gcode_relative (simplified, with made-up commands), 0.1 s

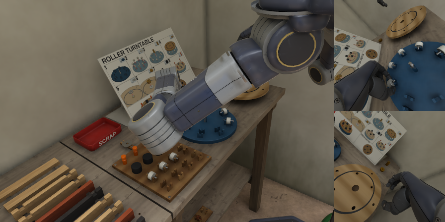R 441 -351 952, 0 0 -100, 98 22 0, 40, tips 15 20 124, 24 74 125, 6 74 125, -10 40 66, -21 39 60. L 482 54 836, 2 1 -100, -45 90 0, 10, tips 15 -29 124, 16 -64 125, 7 -43 68, -10 -41 60, -22 -40 55. Base. Camera -106 714 1413, 61 -59 -53, -74 -67 -9

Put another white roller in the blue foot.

T1 G91 G1 X0.0 Y0.0 Z0.0 A0.0 B0.0 C0.0 S40.1
T2 G91 G1 X0.0 Y0.0 Z0.0 A0.0 B0.0 C0.0 S0.0
T2 M100 (thumb) -0.6 1.4 0.2
T2 M100 (index) -0.5 -1.2 0.0
